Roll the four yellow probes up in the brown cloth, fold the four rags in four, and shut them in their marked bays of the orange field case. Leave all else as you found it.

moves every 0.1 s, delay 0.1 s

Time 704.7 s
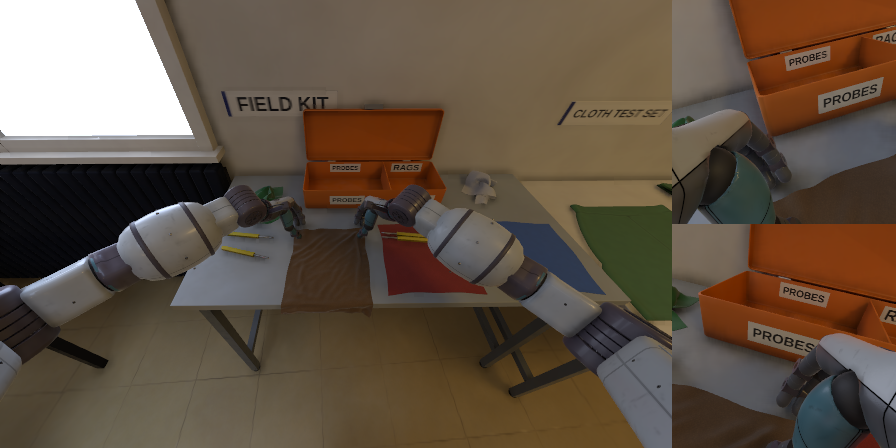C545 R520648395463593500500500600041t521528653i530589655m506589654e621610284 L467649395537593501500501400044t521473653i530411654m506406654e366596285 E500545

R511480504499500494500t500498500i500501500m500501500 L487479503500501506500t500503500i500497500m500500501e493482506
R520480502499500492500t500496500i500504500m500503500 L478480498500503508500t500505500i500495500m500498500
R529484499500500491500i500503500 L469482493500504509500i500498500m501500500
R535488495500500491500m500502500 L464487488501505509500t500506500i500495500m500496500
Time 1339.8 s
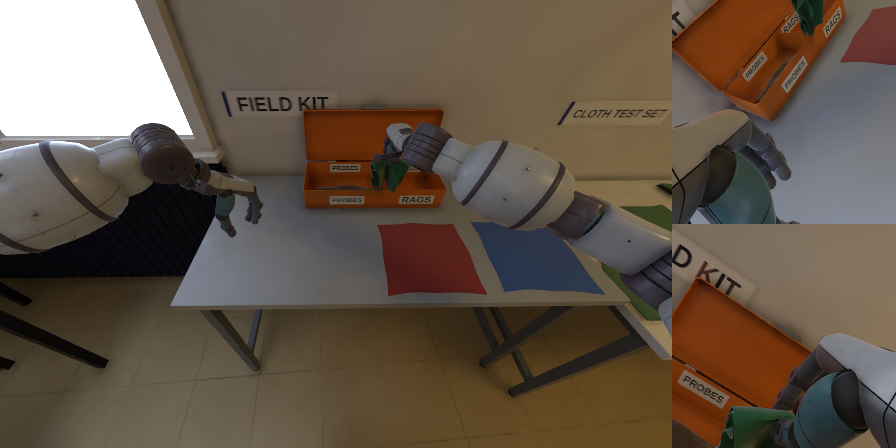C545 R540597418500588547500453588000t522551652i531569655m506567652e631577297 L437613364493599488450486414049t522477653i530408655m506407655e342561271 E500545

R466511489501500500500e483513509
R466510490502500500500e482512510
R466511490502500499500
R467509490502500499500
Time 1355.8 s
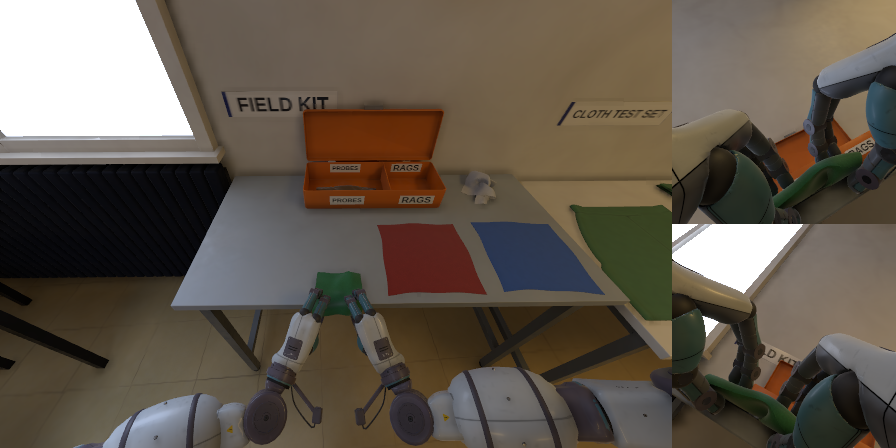C545 R510653325470547583485412544024t522536653i530580654m506582654e639609261 L490654325530547583484588456024t521464653i530421654m506418654e363625231 E500545

Rt501513497i500492498 Lt500501500
Rt500503500i500498500m500498500
Rt499497502
Rt499496502i500501501
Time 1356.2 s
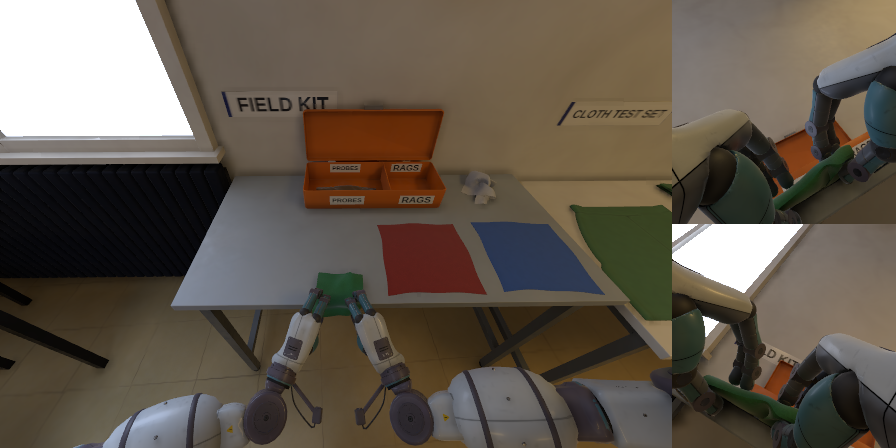C545 R510653325470547583485412544008t522547651i530574653m506577653e639609261 L490654325530547583484588456026t521465653i530419654m506418655e363625231 E500545

Rm500499501
Rt500498501
Rt500498500
Rt500498500m500499500
Rt500498501
Rt500498501i500501501
L500499500t500497500i500502500m500503500
Rt500498500i500502500m500501500 Lt501495499i500503499m500502499
Rt500496500i500503500m500503500 Lt500500501i500501500m500501500
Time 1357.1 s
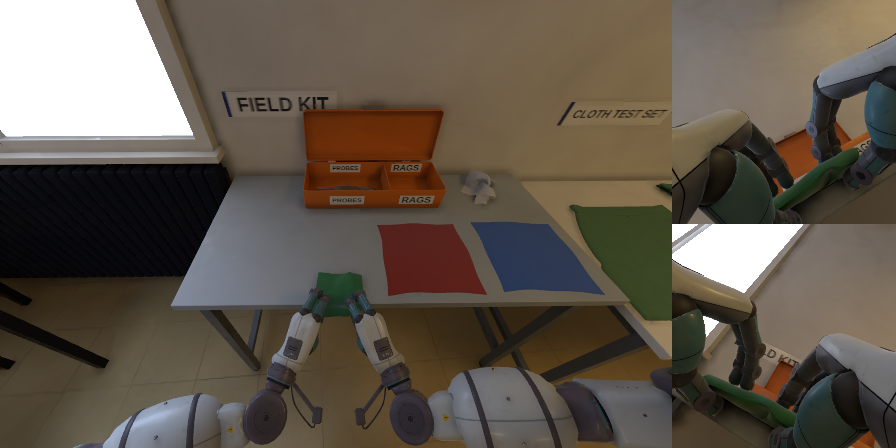C545 R510653325470547583485412544013t521542653i530575655m506576654e639609261 L490654325530547583484588456025t521465653i530420655m506419655e363625231 E500545

Lt500499500i500501500m500501500
Lt501492498i500505499m500504499
Lt500498500i500499500m500501500
Rt500502500i500498500m500498500 Lt500495499i500502500m500502500
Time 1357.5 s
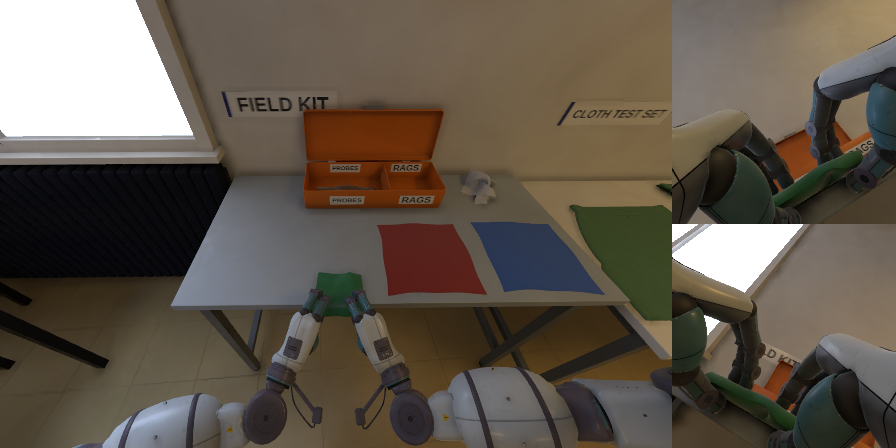C545 R510653325470547583485412544020t521538653i530578654m506578654e639609261 L490654325530547583484588456015t522459652i530424654m506423654e363625231 E500545

R500499500t501505499i500497499m500499500 Lt499504501i500498501m500500501
Rt500501500i500499500 Lt500501500m500501500
Rt500501500i500499500 Lt501492498i500505499m500503499
Rt501508498i500495499m500497499 Lt500501500i500501500m500501500
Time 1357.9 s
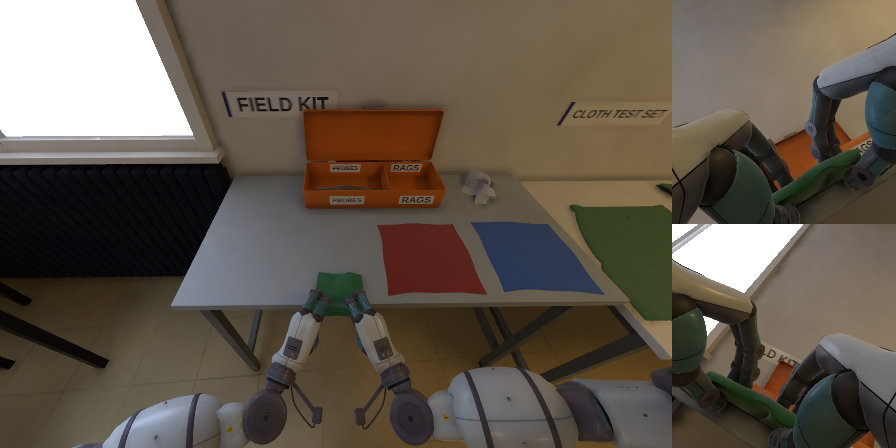C545 R510652325470547583485412544015t522541652i530576654m506577654e639609261 L490654325530547583484588456017t522460653i530423655m506423655e363625231 E500545

Rt501516495i500489497m500495498 Lt500495499i500504499m500502499
Rt502519494i499487496m500493498 Lt499504502i500499501m500500501
Rt501514495 L500499500t499502501
Rt501513496i499490497m500496499 Lt500495499i500505499m500503500e499499504
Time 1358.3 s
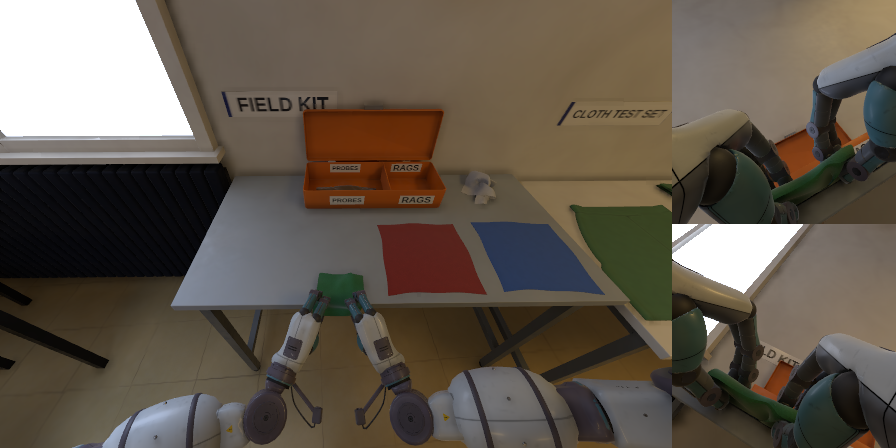C545 R510652325470547583485412544001t522550650i530570653m506573653e639609261 L490654325530547583484588456010t522457652i530426654m506425654e363625231 E500545

Rm500496499 Lt500499500i500501500m500502500
Rt501512496 Lt500496499i500503499m500502499
Rt501509497i500491497m500497500 Lt501491497i500506498m500503498
Rt502514495i500488496m501496499 Lt502483494i500511496m500506497
